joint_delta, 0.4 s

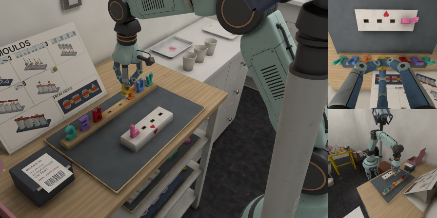R joints -17 24 77 -3 69 -60, 520 153 161, 0 0 -100, 22 98 0, 4, tips 0 -5 146, 4 2 144, -17 11 146. Torso joints 227. Base. Camera -165 550 691, 60 -49 -63, -60 -80 5

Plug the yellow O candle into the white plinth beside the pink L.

R466383707493416542498t500514492i484491488m518488489 B500500500
